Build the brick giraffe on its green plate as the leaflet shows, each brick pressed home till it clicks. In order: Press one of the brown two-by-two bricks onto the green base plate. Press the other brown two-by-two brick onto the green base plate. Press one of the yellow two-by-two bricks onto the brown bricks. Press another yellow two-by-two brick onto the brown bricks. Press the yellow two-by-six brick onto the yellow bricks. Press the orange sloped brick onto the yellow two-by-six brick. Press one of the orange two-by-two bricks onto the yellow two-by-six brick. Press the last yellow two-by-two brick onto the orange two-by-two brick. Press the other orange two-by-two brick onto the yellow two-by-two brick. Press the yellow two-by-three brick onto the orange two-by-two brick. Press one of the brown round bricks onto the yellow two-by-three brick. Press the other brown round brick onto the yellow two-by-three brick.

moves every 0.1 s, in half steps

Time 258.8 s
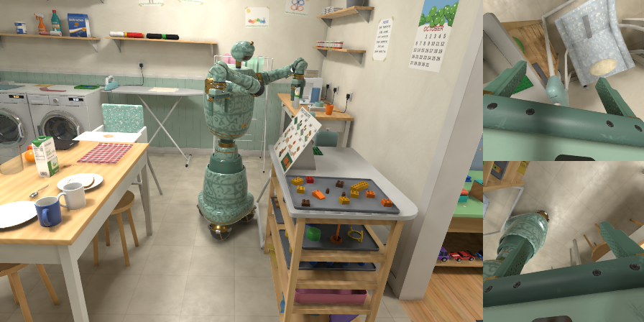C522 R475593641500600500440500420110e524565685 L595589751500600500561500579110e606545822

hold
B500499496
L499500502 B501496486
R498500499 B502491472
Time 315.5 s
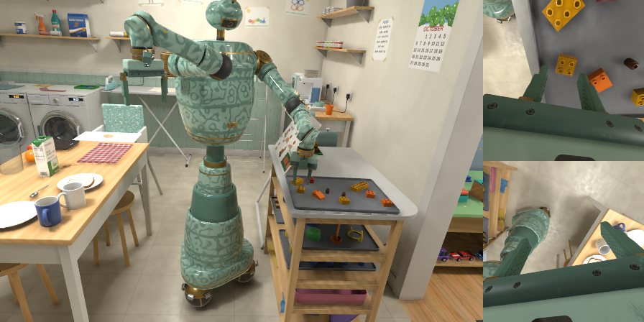C522 R427552488500600500421500439110e481525527 L570642541500600500596500472046e569574613

hold
L499498502
hold
L501502503
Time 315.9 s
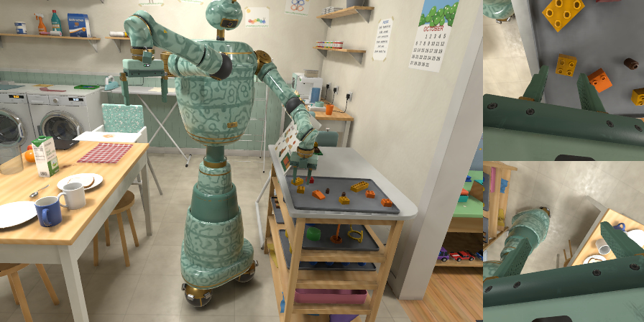C522 R427552488500600500421500439110e481525527 L569642541500600500596500472046e569574613

L505512504
L507524505
L505534504500498500500
L501536503
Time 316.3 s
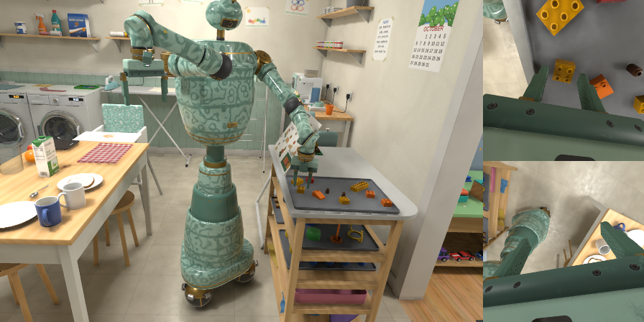C522 R427552488500600500421500439110e481525527 L571647542500600501596500473046e567575613

L499530502
L499518502498500499500
L501508503
hold
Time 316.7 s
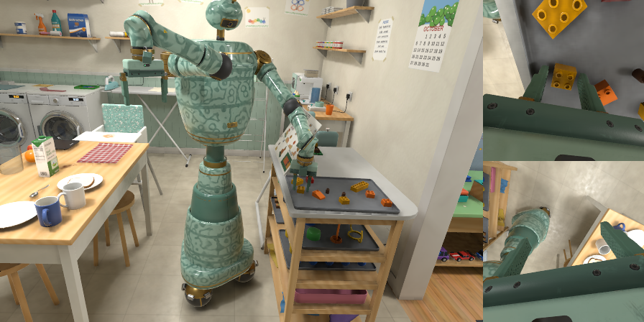C522 R427552488500600500421500439110e481525527 L571651542500600500596500473046e566576612

L500500500
L500500500500500500460
L500498500500500500460
L500498500500500500462
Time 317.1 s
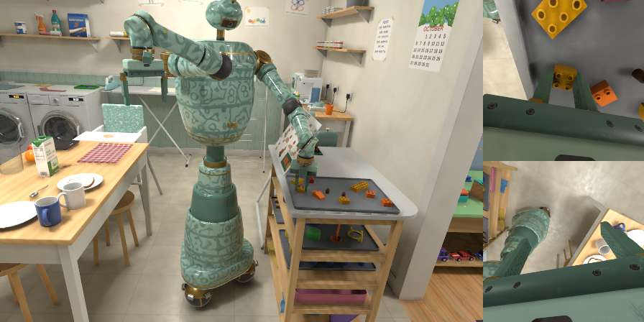C522 R427552488500600500421500439110e481525527 L571651542500600500596500473030e565576612

hold
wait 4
L499500504
hold
hold
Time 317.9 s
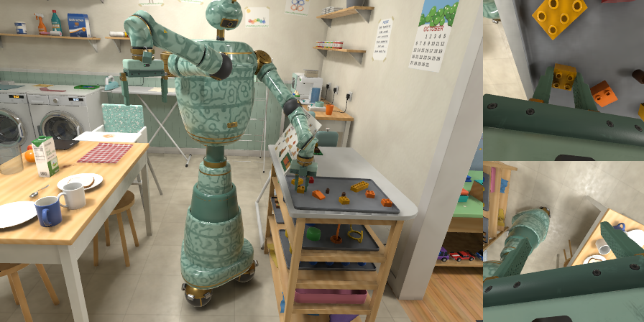C522 R427552488500600500421500439110e481525527 L571651542500600500596500473030e566577613

L500498500
hold
L500494500
L500478500
L503458497
L524438494
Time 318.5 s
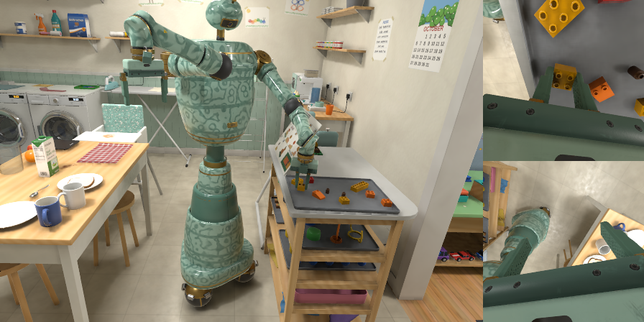C522 R427552488500600500421500439110e481525527 L571648542500600500596500473030e567576613

L545426493502498501500
L565420497502496501500
L577422501500494500500
L584424510
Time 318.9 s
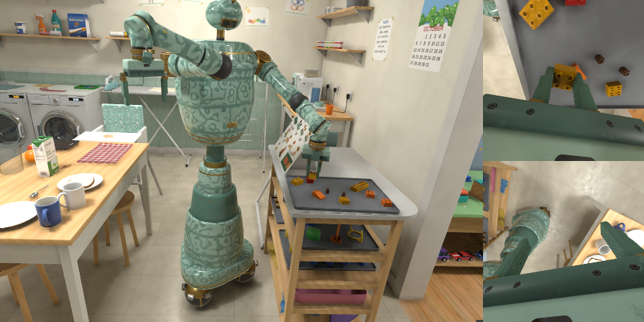C522 R427552488500600500421500439110e481525527 L583631541500600500597500475030e574569613

L583428518500496500500
L581430528500494500500
L582434537500494500500
L580438549500496500500
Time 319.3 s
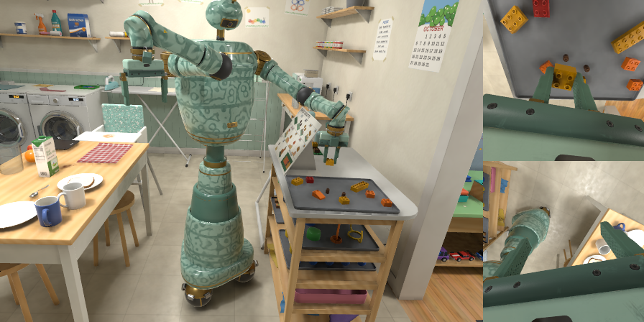C522 R427552488500600500421500439110e481525527 L598618545500600500598500478030e582562617

L576444560500496500500
L569454573500496500500
L563462583502496501500
L557472594502494501500
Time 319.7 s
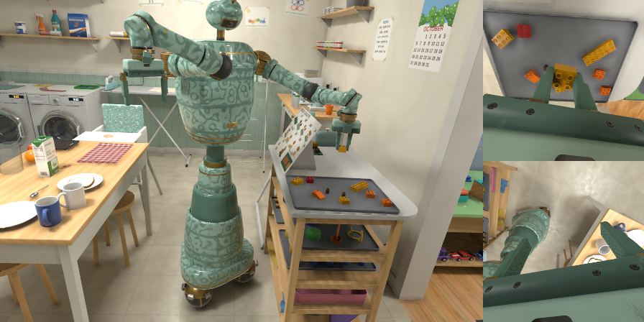C522 R427552488500600500421500439110e481525527 L615607561500600500598500481030e591558629

L548480599
L540492605500496500500
L532500608500494500500
L525508610
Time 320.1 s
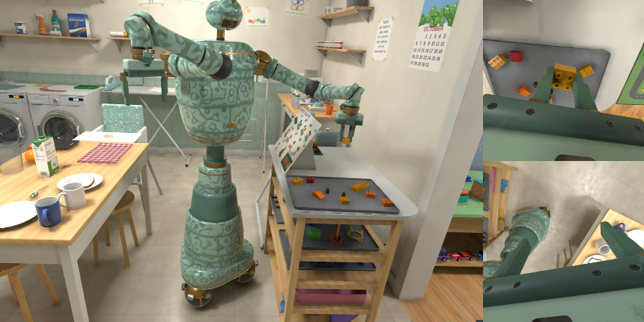C522 R427552488500600500421500439110e481524527 L624604579501600499599499484030e597557649

L518514611501496503500
L512520611501496503500
L508524610502494501500
L504530608500494500500
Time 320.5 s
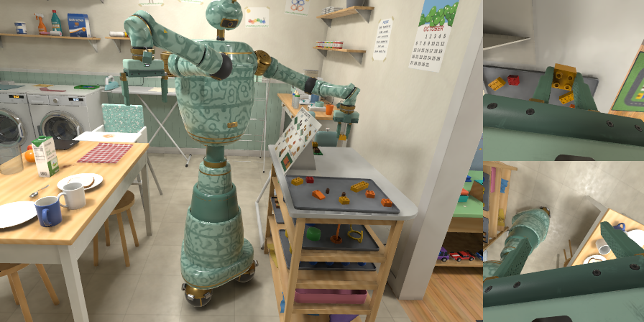C522 R427552488500600500421500439110e481524527 L628608602500600500599500488030e597555671

L499534606500496500500
L495536605500496500500
L492538606502496501500
L491540603499496502500
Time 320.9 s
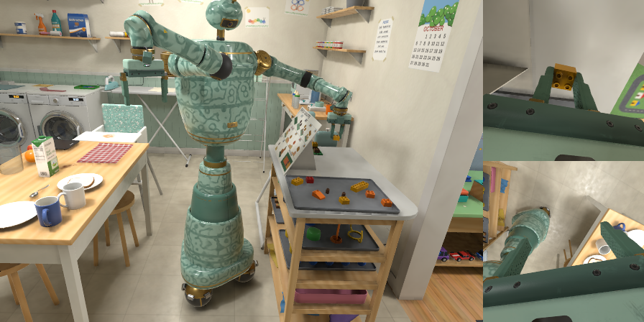C522 R427552488500600500421500439110e481524527 L628617626500600500600500492030e593548690

L487544602499496502500
L486548599500496500500
L484550599500496500500
L481552597500496500500
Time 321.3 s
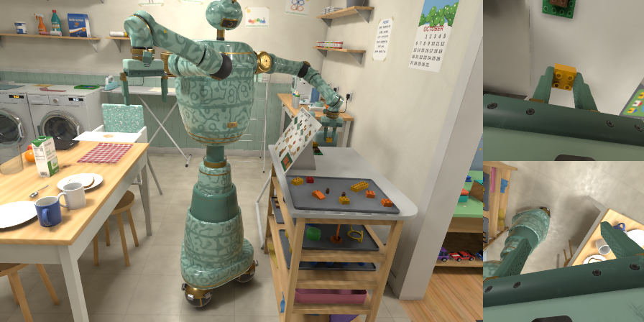C522 R427552488500600500421500439110e481524527 L625626645500600500600500494030e590536700

L479552595500494500500
L481552585
L483548575500496500500
L484542560500496500500
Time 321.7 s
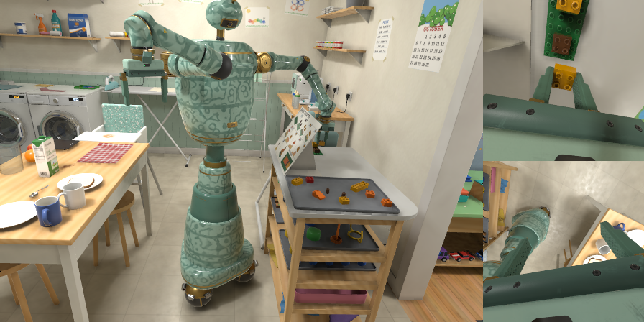C522 R427552488500600500421500439110e481525527 L621638665500600499600500498030e589530703

L487532546500494500500
L491524529
L494516515
L497508507
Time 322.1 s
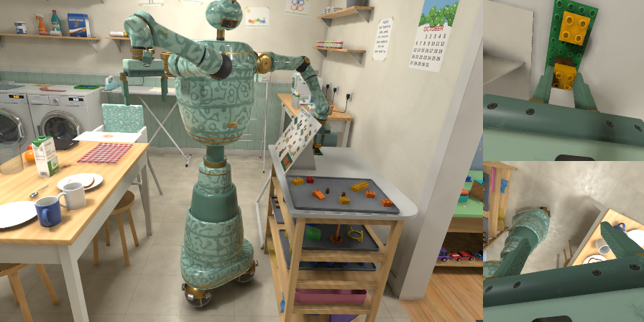C522 R427552488500600500421500439110e481525527 L619644672500600499600500501030e589530703

hold
hold
hold
L499500497502498501500
L499502497
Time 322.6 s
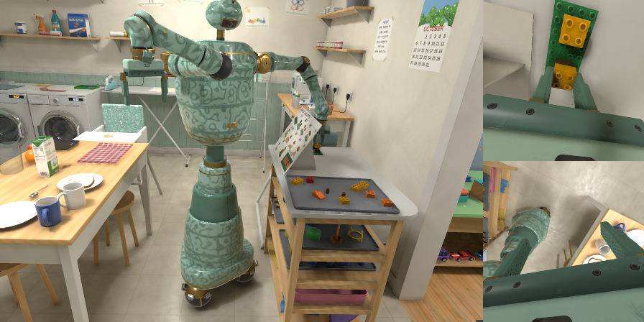C522 R427552488500600500421500439110e481525527 L619644672500600500600500501030e589531703

L498506499
L498508499
L498508499
L500508500
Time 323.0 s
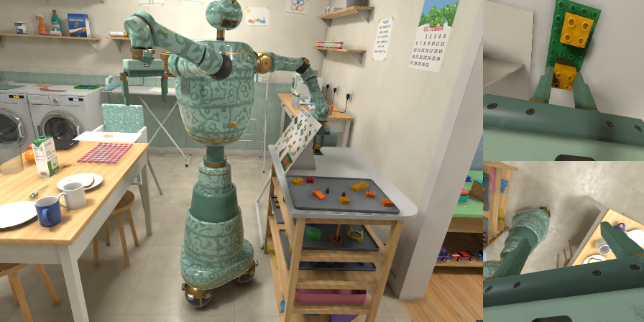C522 R427552488500600500421500439110e481525527 L619646672499600500600501502030e589532703

L500508500
L500510500
L499512502
L499516502
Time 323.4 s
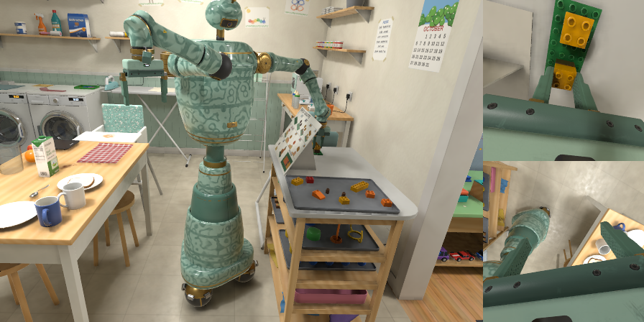C522 R427552488500600500421500439110e481525527 L619647672500600500600500502030e589534703

L499520502
hold
L500510500
L498502499
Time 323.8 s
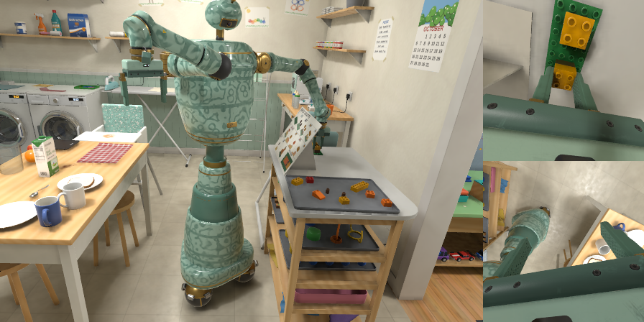C522 R427552488500600500421501439110e481525527 L619647672500600500600500502030e589534703

L498500499
hold
hold
L499500502500500500528
